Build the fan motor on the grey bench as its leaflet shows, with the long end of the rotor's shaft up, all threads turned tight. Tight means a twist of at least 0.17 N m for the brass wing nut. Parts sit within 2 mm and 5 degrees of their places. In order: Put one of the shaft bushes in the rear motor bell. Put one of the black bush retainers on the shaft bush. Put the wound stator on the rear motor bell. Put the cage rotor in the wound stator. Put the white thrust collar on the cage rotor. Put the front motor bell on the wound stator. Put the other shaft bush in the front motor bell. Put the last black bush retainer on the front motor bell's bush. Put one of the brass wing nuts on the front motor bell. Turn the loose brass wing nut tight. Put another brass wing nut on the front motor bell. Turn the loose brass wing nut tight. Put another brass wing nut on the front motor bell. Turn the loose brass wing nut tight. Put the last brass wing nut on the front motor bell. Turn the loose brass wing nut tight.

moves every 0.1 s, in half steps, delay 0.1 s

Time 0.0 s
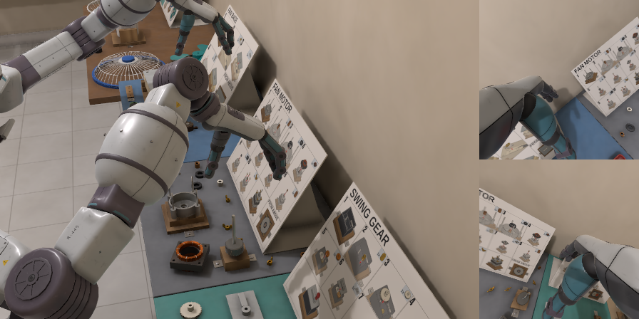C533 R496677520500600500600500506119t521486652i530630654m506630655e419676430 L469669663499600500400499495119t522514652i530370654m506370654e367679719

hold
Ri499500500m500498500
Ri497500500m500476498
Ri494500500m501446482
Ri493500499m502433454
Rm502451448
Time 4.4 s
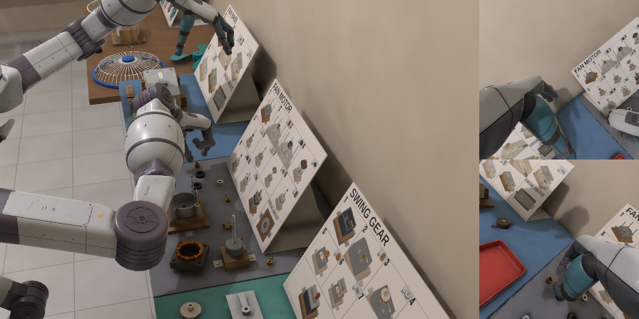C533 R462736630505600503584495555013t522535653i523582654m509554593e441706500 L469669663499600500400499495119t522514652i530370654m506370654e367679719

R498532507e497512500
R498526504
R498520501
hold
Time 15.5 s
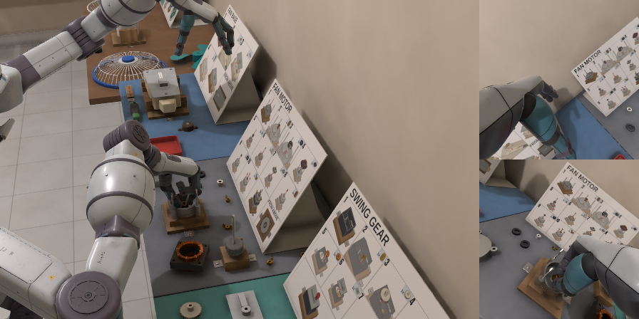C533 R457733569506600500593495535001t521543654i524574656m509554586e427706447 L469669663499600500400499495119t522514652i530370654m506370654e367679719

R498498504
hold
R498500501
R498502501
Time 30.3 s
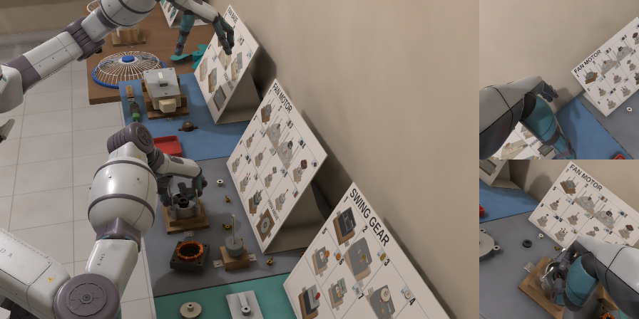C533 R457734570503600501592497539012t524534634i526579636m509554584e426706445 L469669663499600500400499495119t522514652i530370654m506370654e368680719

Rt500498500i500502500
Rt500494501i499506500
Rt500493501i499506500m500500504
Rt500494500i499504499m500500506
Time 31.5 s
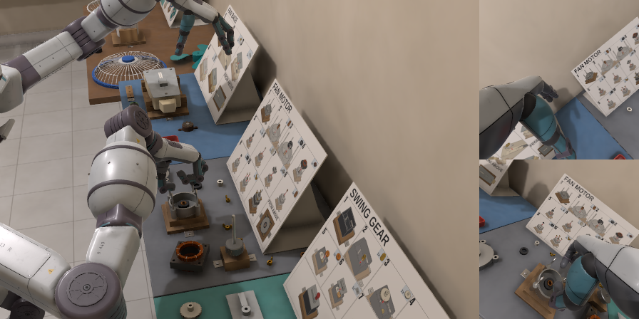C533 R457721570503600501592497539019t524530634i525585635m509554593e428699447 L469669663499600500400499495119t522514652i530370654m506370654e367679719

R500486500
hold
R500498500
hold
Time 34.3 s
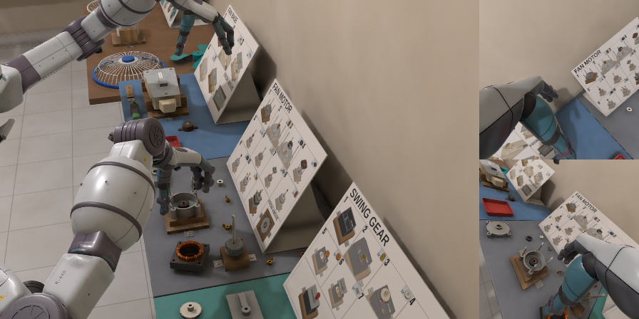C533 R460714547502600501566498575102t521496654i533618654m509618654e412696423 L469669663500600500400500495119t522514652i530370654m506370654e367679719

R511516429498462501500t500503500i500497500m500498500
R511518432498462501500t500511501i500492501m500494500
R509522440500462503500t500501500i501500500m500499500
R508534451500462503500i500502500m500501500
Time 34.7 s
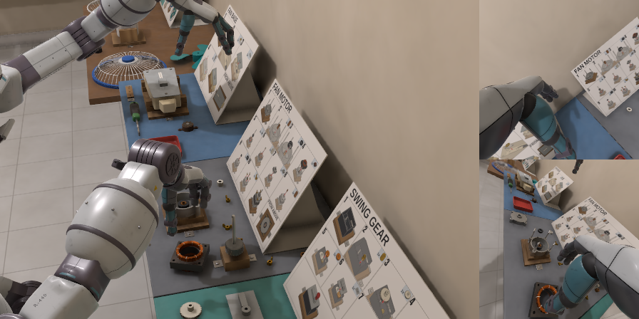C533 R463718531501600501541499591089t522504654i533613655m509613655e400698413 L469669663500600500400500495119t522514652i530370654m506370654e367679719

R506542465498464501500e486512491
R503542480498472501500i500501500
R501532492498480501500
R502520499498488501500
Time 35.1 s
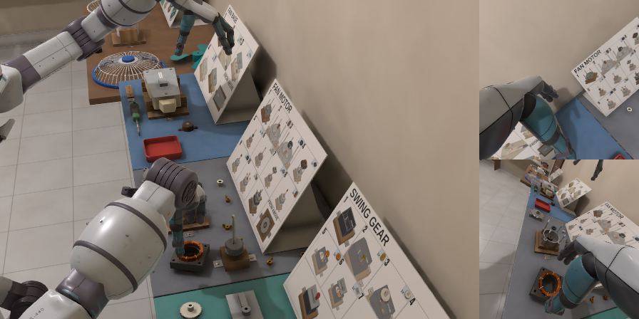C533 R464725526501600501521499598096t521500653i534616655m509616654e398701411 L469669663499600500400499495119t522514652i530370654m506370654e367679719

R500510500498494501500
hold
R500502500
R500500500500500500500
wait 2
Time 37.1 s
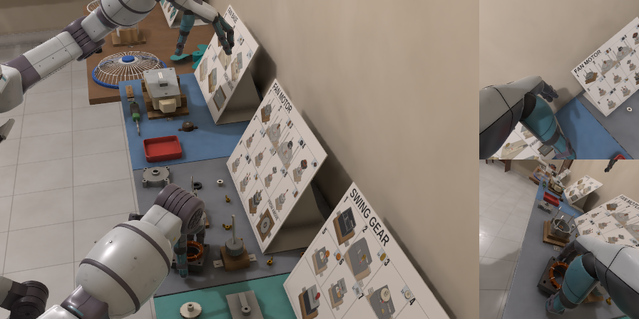C533 R463740526500600500517500598088t521503653i534612655m509612654e396708412 L469669663499600500400499495119t522514652i530370654m506370654e367679719

Rt500504500i500495500m500495500
Rt500504500i500495500m500495500
Rt500504500i500495500m500495500
Rt500504500i500501500m500501500
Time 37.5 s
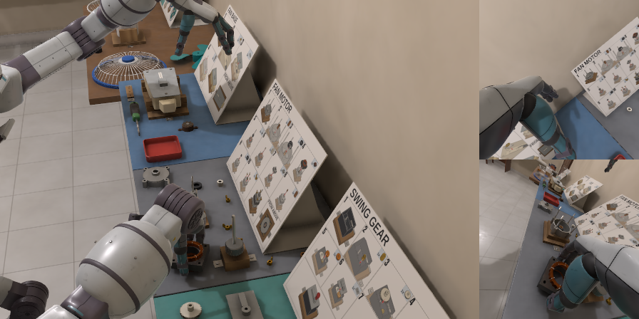C533 R463740526500600500517500598079t521508653i534607655m509607655e396708412 L469669663499600500400499495119t522514652i530370654m506370654e367679719

Rt500504500i500501500m500501500
Rt500504500i500497500m500497500
Rt500514500i499491500m500491499
Rt501523498i499486499m500486498
Rt501525497i499486499m500486497
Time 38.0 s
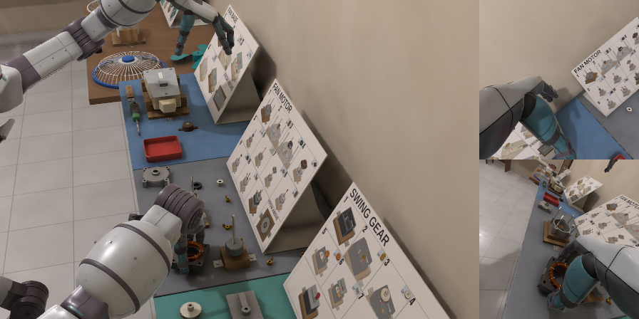C533 R464740526500600500517500598073t521512653i534605655m509605654e396708412 L469669664499600500400499495119t522514652i530370654m506370654e367679719

Rt502527497i499485499m500486498
hold
Rm499486498
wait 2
R500480500e503486498
R500458500e507478500
R501434502e511472502
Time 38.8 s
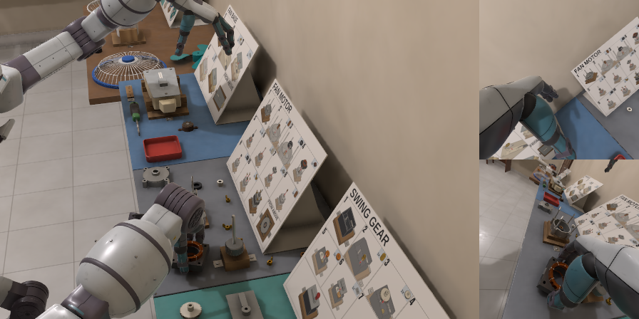C533 R464737526500600500517500598072t522512653i534604655m509604655e397706412 L469669663499600500400499495119t522514652i530370654m506370654e368679719

R499416506
R497414512
R495418526500498500500
R494430548500490500500
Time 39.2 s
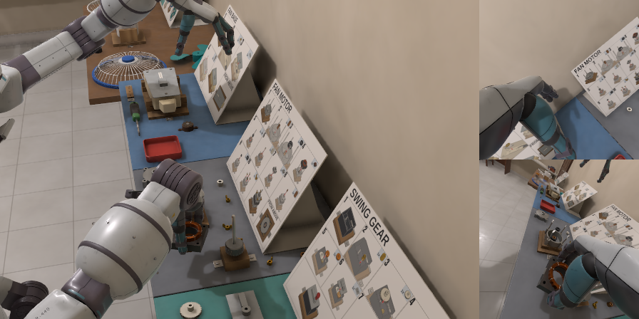C533 R463722529500600500517500599072t522512653i534604655m509604655e401701414 L469669663499600500400499495119t522514652i530370654m506370654e367679719

R489438571500478500500e564482554
R486452591500472500500e573488570
R483462603500470500500e577494585
R483470609500470500500e576496593
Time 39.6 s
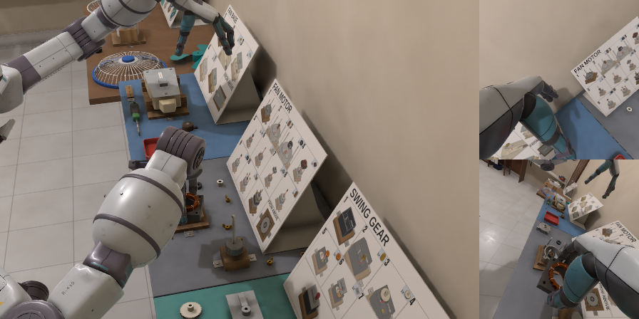C533 R461712545500600500500500600072t522512653i534604655m509604655e415699427 L469669663499600500400499495119t522514652i530370654m506370654e368679719

R483472609500470500500e570492592
R482474602500474500500e562490588
R485478589500478500500e551490580
R489492561500484500500e532498556
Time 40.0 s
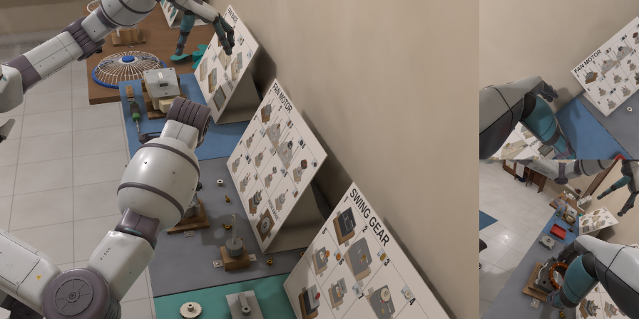C533 R457708566500600499481501598072t522512653i534604655m509604655e428697445 L469669664499600500400499495119t522514652i530370654m506370654e368679719

R493502533502490499500e515504529
R496508511t500527496e503508508
R498504501e500504500
R500500500e499502498
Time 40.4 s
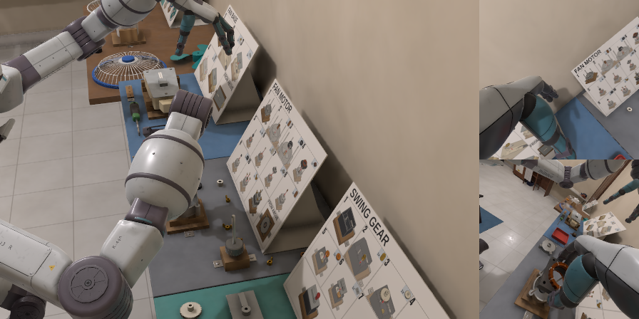C533 R457710570500600500477500597072t521512653i534604655m509604655e430698449 L469669663499600500400499495119t522514652i530370654m506370654e368680719

hold
hold
hold
hold
hold
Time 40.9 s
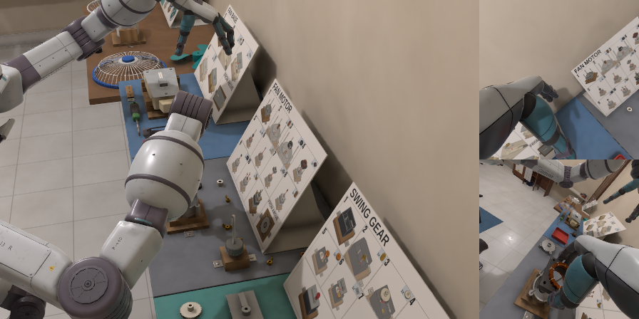C533 R457710570500600500477500597072t521512653i533604655m509604655e429698449 L469669663499600500400499495119t522514652i530370654m506370654e367679719

hold
R499512498
R499528498500498500500
R498530497
R499518498
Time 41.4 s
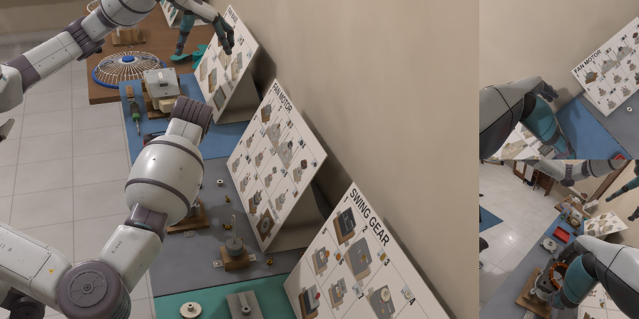C533 R457715570500600500476500597072t521512653i533604655m509604655e429701448 L469669663499600500400499495119t522514652i530370654m506370654e367679719

R497510500
R498508501
hold
R500504500t503527497
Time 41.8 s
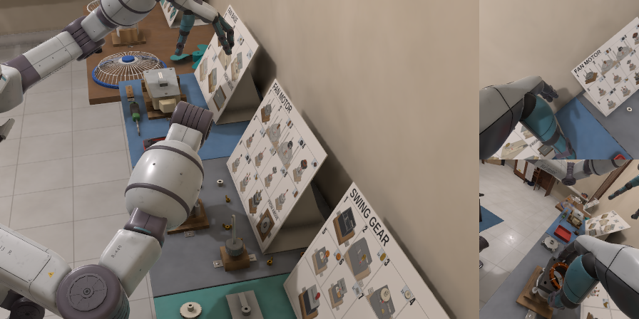C533 R456717570500600500476500597072t520512653i533604655m509605655e428702448 L469669663499600500400499495119t522514652i530370654m506370654e367679719

hold
hold
hold
hold
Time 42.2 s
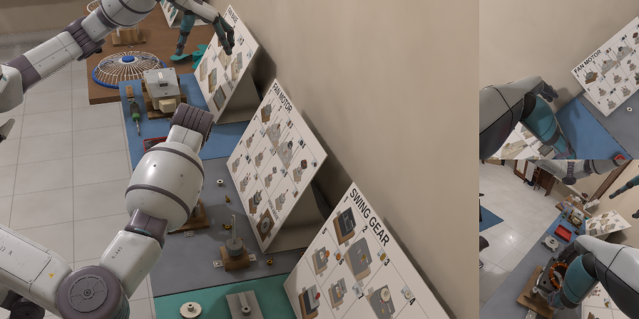C533 R456717570500600500476500597072t521512653i533604655m509604655e428703448 L469669663499600500400499495119t522514652i530370654m506370654e367679719

R500512500
R500530500e495512494
R499544498e491518492
R499540498e491518492
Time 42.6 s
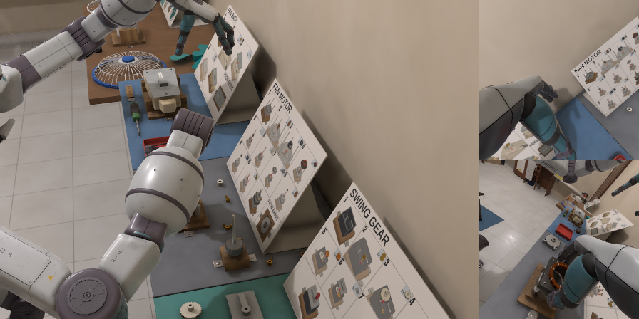C533 R457723570500600500476500597072t521512653i533604655m509604655e427705447 L469669663499600500400499495119t522514652i530370654m506370654e367680719

R499530498e494514495
R499524498t501520498i500490499m500489498e496512498
R500510500t500507500i500496500m500496500e499504498
Rt500499500i500501500m500501500
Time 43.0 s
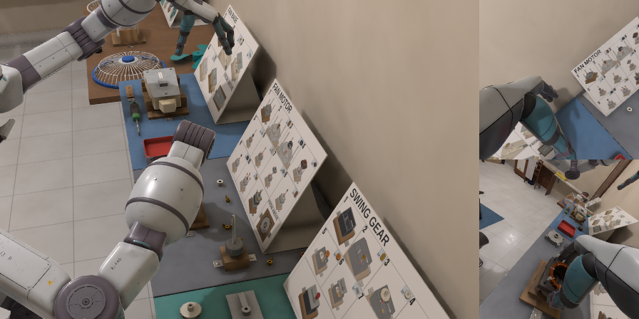C533 R457728570500600500476500597073t521511653i534605654m509605655e426708446 L469669663499600500400499495119t522514652i530370654m506370654e367679719

hold
Ri500501500m500501500
Rt500499500i500501500m500501500
Rt500497500i500503500m500503500
Rt500493500i500507500m500507500
hold
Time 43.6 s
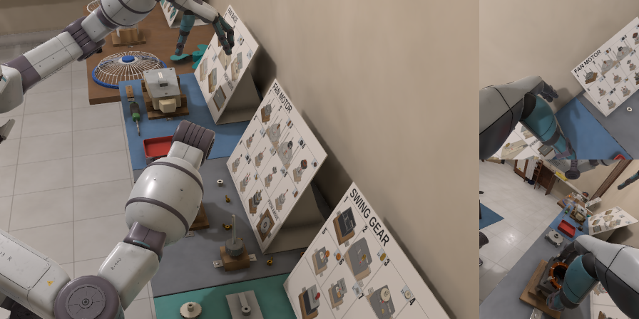C533 R456728570500600500476500597082t521507653i534609655m509609655e426708446 L469669663499600500400499495119t522514652i530370654m506370654e368680719

Rt500496500i500503500m500503500
Rt500499500
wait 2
R500482500t500501500
R500462500
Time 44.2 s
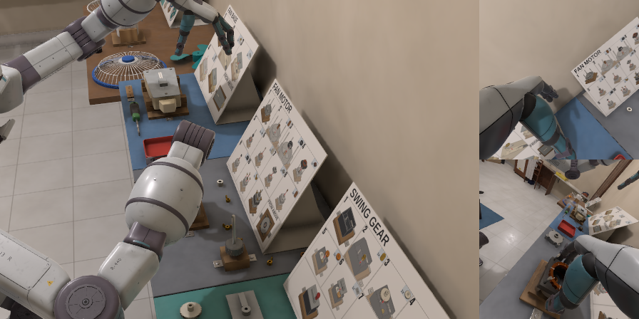C533 R456728570500600500476500597089t521503653i534613655m509613655e426708446 L469669663499600500400499495119t522514652i530370654m506370654e368680719

R500438500
R500432500
R500440500
R500462500
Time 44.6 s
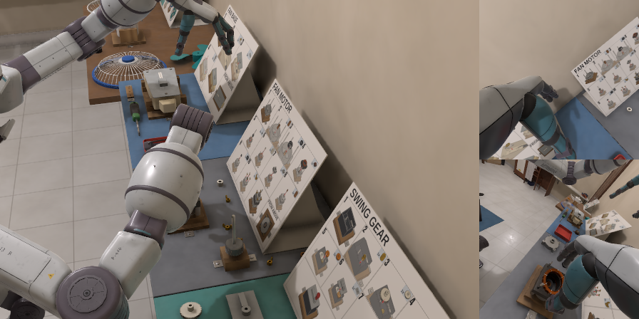C533 R456715570501600500476500597089t521504653i534613655m509613655e428702448 L469669663499600500400499495119t522514652i530370654m506370654e368680719

R500480500
R500490500
R500496500
hold
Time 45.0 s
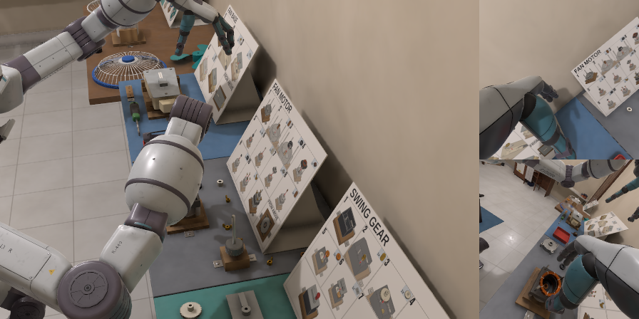C533 R456712570500600500476500597089t521504653i534613655m509613655e429700449 L469669663499600500400499495119t522514652i530370654m506370654e368680719

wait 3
Rt500499500i499501500m500499499
Rt500496501i497505501m499484496
Rt500490500i493511500m498458478
Rt500487499i491510499m499450456
Rt500487498i492510498m501460450
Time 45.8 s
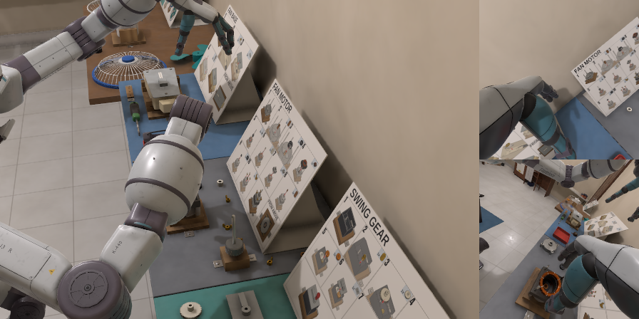C533 R456712570500600500476500597085t521497654i529621655m507582642e429700449 L469669663499600500400499495119t522514652i530370654m506370654e368680719

Ri494507498m502483465
Ri497504499m501495485
Rm500499492
Rm500500495
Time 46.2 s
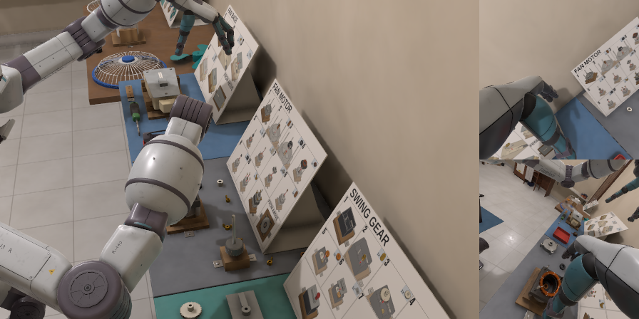C533 R456712570500600500476500597086t521486652i521629653m509555598e429700449 L469669663499600500400499495119t522514652i530370654m506370654e368680719

R510498490500506500500t500508502i500497501m500500496e496492491
R525492471501514502500t500511502i500494502e488488474
R544486446502524503500t500511501i500491502e477488457
R560484424502532503500t500510500i500490501e468488441
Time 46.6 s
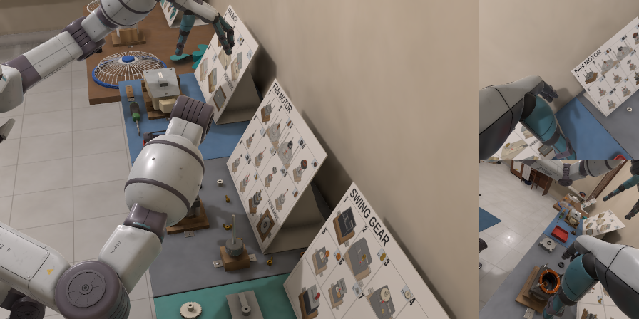C533 R460711567500600500482500598075t521495654i522625654m508555593e427699444 L469669664499600500400499495119t522514652i530370654m506370654e367680719

R572482413502538503500t500509500i500490500
R576480409504540502500t500510500i500490500
R576480409505540504500t500511500i500490500
R575480407502540503500t500510500i500489500
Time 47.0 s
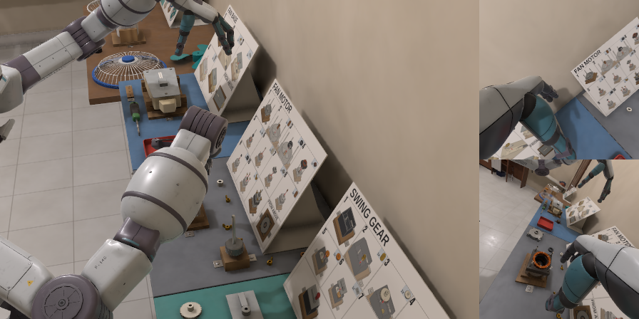C533 R474707549498600503508497600057t521506654i522612655m508554593e420697433 L469669663500600500400499495119t522514652i530370654m506370654e367680719

R574480409502540503500t500509500i500490500e469480456
R570480414502538503500t500509500i500490500
R559484430501532502500t500509500i500490500
R542488450500524500500t500509500i500489500
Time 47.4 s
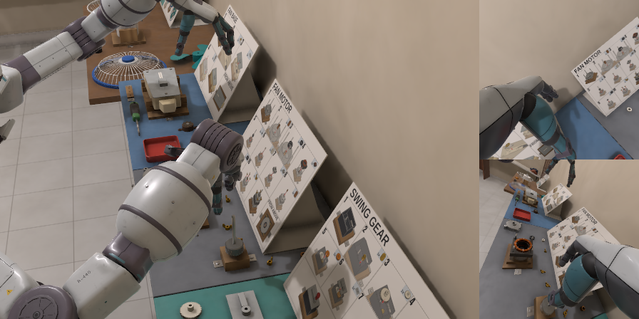C533 R488703532495600507535495594038t521518654i522598655m508554593e414694425 L469669663500600500400499495119t522514652i530370654m506370654e368680719

R527494469500516500500t500509500i501489500
R513498485t500509500i501489500
R505500494t500510500i501494500
R502500499t500504500i500494500
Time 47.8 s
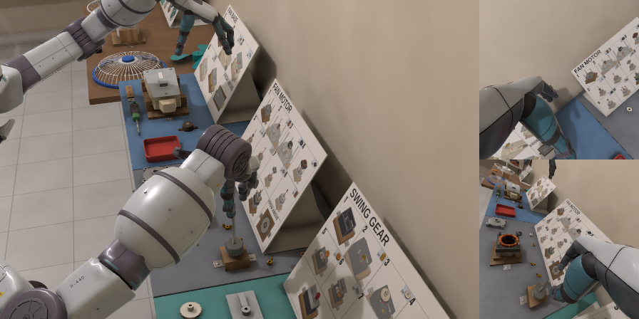C533 R493702526495600508544495590021t521529654i523585655m508554593e413693424 L469669663499600500400499495119t522514652i530370654m506370654e368680719

Rt500504500
Rt500502499i500496499
R500500500500502500500t500507498i501493498m500500497
Rt500502500i500500499m500500499
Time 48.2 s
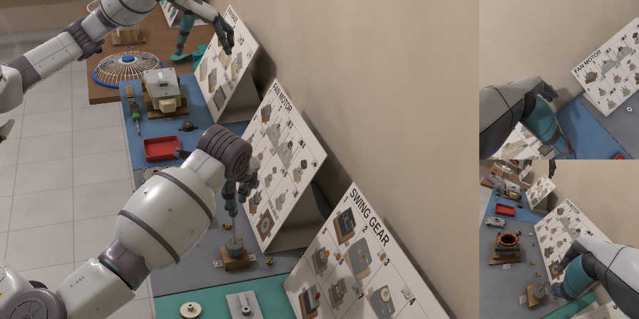C533 R493702526496600508543495590013t521534653i523580655m508554593e413693424 L469669663499600500400499495119t522514652i530370654m506370654e368680719

Ri500502500m500500501
Rm500500502
Ri500501501m500500501
R498502501
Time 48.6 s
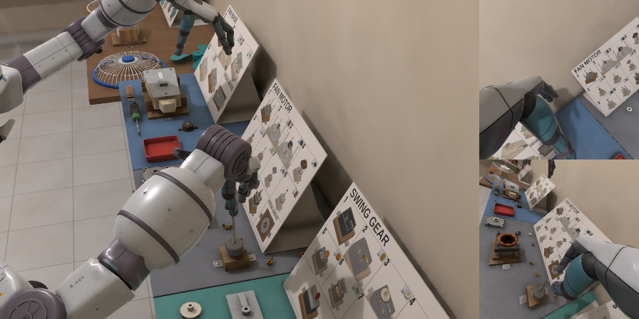C533 R493702526496600508544495590012t521535654i523581654m509554593e413693424 L469669663499600500400499495119t522514652i530370654m506370654e368680719

R492514503
R485528504
R485538504
R491542502e487514490
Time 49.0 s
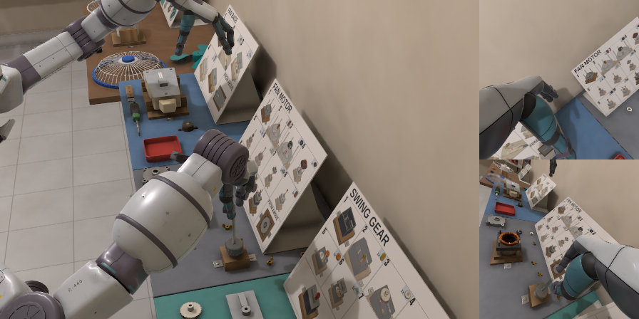C533 R491707526496600508544495590012t521535654i523581655m509554593e411695422 L469669663499600500400499495119t522514652i530370654m506370654e368680719

R496542501e488512491
R498538501
R500530500
R500522500
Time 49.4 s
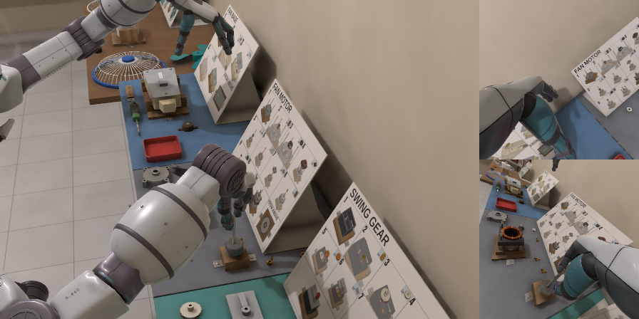C533 R491714527496600508544495590012t521535654i523581655m509554593e410698421 L469669663499600500400499495119t522514652i530370654m506370654e367679719

R500510500
hold
hold
Rt500505500i500496500
Rt500506500i500495500
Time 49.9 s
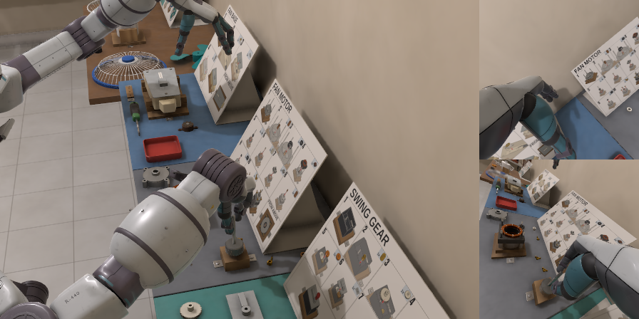C533 R491716527496600508544495590011t521536654i523580655m509554593e409699421 L469669663499600500400499495119t522514652i530370654m506370654e367679719

Rt500506500i500495500
Rt500506500i501495500
Rt500505500i501495500
Rt500505500i501495500
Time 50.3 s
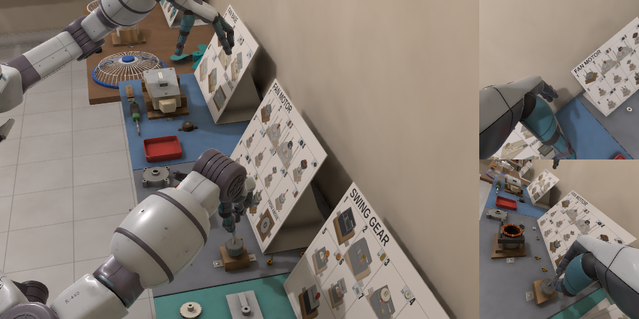C533 R491716527496600508544495590000t521544654i524573655m509554593e409699421 L469669663499600500400499495119t522514652i530370654m506370654e367679719

Rt500505500i500495500
Rt500505500
Rt500504498i500496498
Rt501510496i502489496m500500496
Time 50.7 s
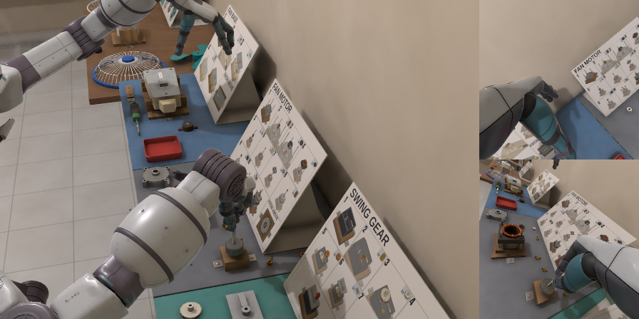C533 R491716527496600508544495590000t521547654i524571656m509554593e409698421 L469669663499600500400499495119t522514652i530370654m506370654e367679719

Rt502516493i503483493
Rt502517494i503483494m500499496
Rm500500496
Rt501511497i502488496m500500496
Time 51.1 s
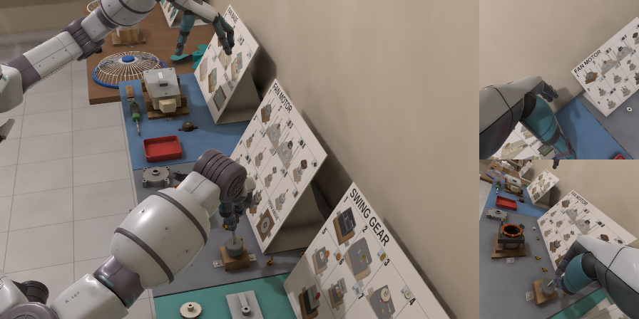C533 R491716527496600508544495590000t521548653i524570655m509554589e409699421 L469669663499600500400499495119t522514652i530370654m506370654e367679719

Rt501507498i501493498m500500496
Rm500500496
Rm500500496
R500498500m500500496
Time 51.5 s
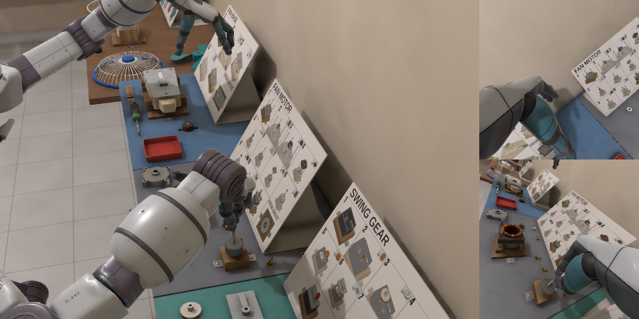C533 R491716527496600508544495590000t521547653i524570655m509554583e409699421 L469669663499600500400499495119t522514652i530370654m506370654e367679719

R500484500
R500468500m500501497
R500456500i502491497
R498450501t502510497i502490496
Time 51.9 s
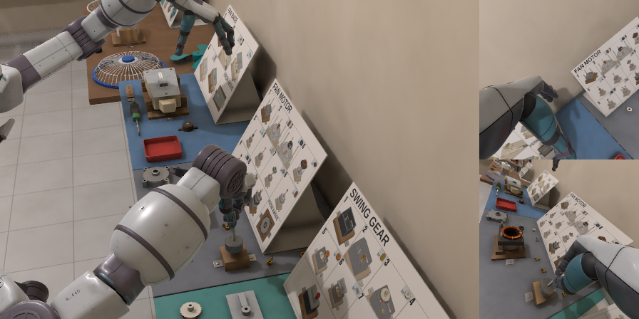C533 R491712526496600508544495590000t521547653i524570655m509555580e410698421 L469669663499600500400499495119t522514652i530370654m506370654e367679719

R496442505t502512496i502488496
R491434514t503514495i502487495e514468509
R471438537t503515495i502485495e516468511
R452448562t503517494i502483493e517476515
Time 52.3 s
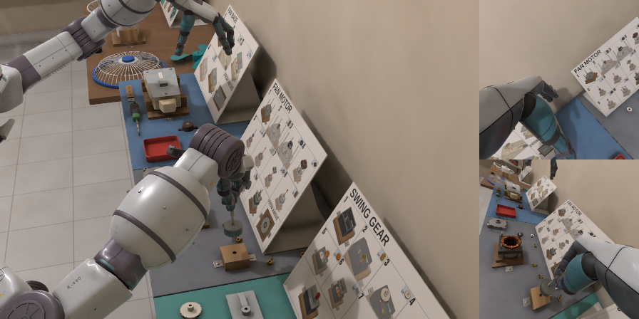C533 R488699530496600508544495589000t521548653i525570655m509555579e413691423 L469669663499600500400499495119t522514652i530370654m506370654e368680719

R439460579i502483494e521480521
R434466585
R431474588
R432470589
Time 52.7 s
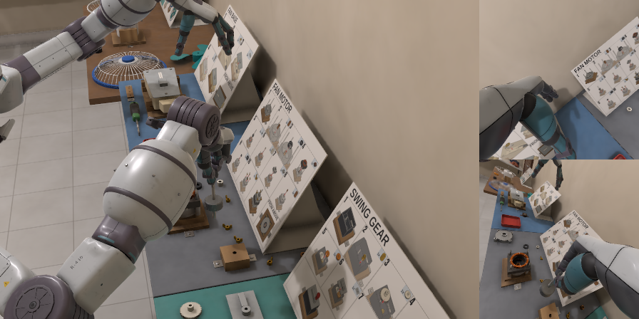C533 R475692546496600507544495590000t520548653i524569655m509555579e418688429 L469669663499600500400499495119t522514652i530370654m506370654e368680719

R431472588
R433472587e530478540
R436482581e529478541
R445494570e524486535
